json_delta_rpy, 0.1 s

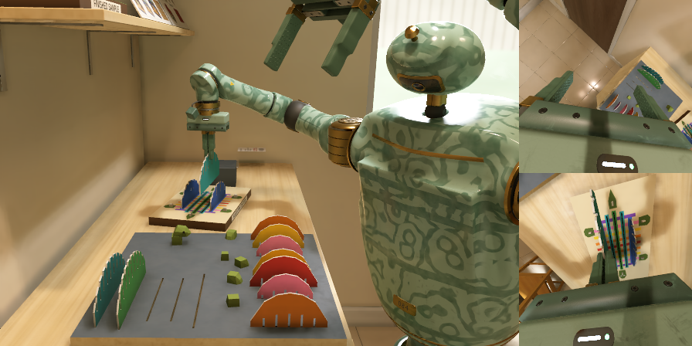R 300 -622 186, -3 -2 -100, 75 -66 -1, 2. L 522 107 472, 53 0 -85, 0 -100 0, 110. Base. Camera 876 589 490, -51 -82 -26, -85 52 2

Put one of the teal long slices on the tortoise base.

{"right": {"position": {"x": -6.4, "y": -12.5, "z": -13.5}, "grip": 0.00}}
